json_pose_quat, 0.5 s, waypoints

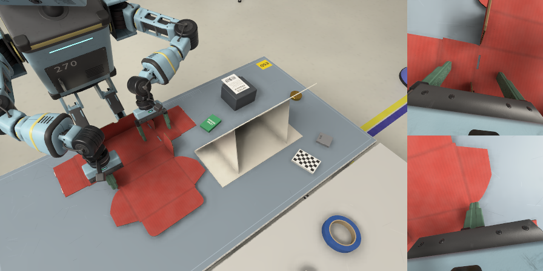R 682 -121 56, 23 -1 -97, -1 -100 0, 0. L 536 126 18, 41 -1 -91, -3 -100 0, 104. Base. Camera 1196 -115 879, -49 36 -80, 59 81 0
{"right": {"position": [0.682, -0.121, 0.056], "rotation": [0.003, 0.993, -0.007, 0.117], "gripper": 0.000}, "left": {"position": [0.536, 0.126, 0.018], "rotation": [0.004, 0.978, -0.016, 0.209], "gripper": 0.104}, "base": [0.000, 0.000, 0.000]}

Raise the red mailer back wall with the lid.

{"right": {"position": [0.617, -0.120, 0.095], "rotation": [0.000, 0.990, 0.002, 0.141], "gripper": 0.001}, "left": {"position": [0.537, 0.127, 0.002], "rotation": [0.002, 0.979, -0.016, 0.202]}}
